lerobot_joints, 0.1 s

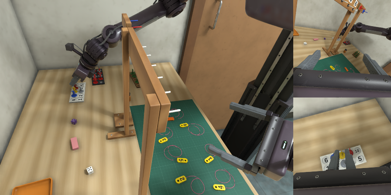R joints 5 44 -15 71 -14 -41 -110, 536 -532 64, 47 -39 -79, -57 -82 6, 14. L joints -17 59 -30 117 -20 26 -132, 337 65 238, 30 -94 -16, -85 -34 40, 110. Torso joints 872. Base. Camera 650 179 540, -46 -62 -64, -83 55 6
{"right_j1.pos": 4.9, "right_j2.pos": 44.1, "right_j3.pos": -15.1, "right_j4.pos": 70.6, "right_j5.pos": -14.3, "right_j6.pos": -41.4, "right_j7.pos": -110.3, "right_grip.pos": 13, "left_j1.pos": -17.2, "left_j2.pos": 59.4, "left_j3.pos": -29.6, "left_j4.pos": 117.1, "left_j5.pos": -19.8, "left_j6.pos": 26.0, "left_j7.pos": -131.6, "left_grip.pos": 100, "t1.pos": 872.3, "forward.pos": 0.0, "left.pos": 0.0, "turn_left.pos": 0.0}

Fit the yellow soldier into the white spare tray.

{"right_j1.pos": -1.5, "right_j2.pos": 46.2, "right_j3.pos": -9.6, "right_j4.pos": 80.3, "right_j5.pos": -17.7, "right_j6.pos": -46.0, "right_j7.pos": -107.3, "right_grip.pos": 49, "left_j1.pos": -17.2, "left_j2.pos": 59.4, "left_j3.pos": -29.6, "left_j4.pos": 117.1, "left_j5.pos": -19.7, "left_j6.pos": 26.0, "left_j7.pos": -131.6, "left_grip.pos": 100, "t1.pos": 872.5, "forward.pos": 0.0, "left.pos": 0.0, "turn_left.pos": 0.0}
